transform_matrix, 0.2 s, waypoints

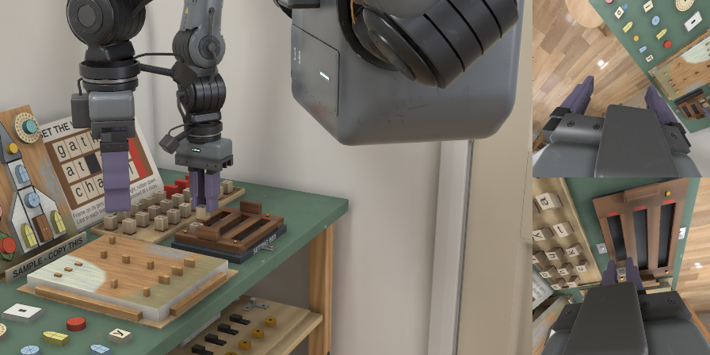R 158 -521 72, 0 0 -100, -78 63 0, 19. L 317 -46 268, 0 0 -100, 0 -100 0, 94. Base. Camera 319 927 587, -18 -94 -31, -98 19 0
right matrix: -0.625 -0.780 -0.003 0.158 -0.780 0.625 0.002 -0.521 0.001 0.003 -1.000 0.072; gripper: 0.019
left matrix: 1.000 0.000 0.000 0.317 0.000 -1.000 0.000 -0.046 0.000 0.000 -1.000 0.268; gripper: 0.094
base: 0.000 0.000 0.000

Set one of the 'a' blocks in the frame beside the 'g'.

right matrix: -0.631 -0.775 -0.008 0.158 -0.775 0.631 0.001 -0.521 0.004 0.007 -1.000 0.067; gripper: 0.000
